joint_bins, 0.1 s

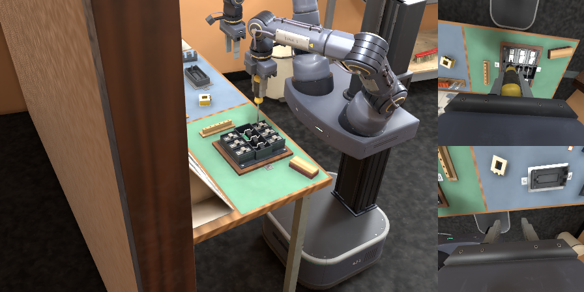R joints -46 -3 -48 114 -24 69 7, 340 -290 1028, 0 0 -100, 0 -100 0, 45. L joints 2 40 58 89 -45 89 -114, 418 16 1061, 0 0 -100, -4 100 0, 29. Torso joints 500. Base. Camera 1146 1092 1915, -36 -67 -64, -88 48 0

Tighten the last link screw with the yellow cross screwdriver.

128 129 128 128 128 127 128 105 126 127 124 127 130 127 159 1 129 128 128 128
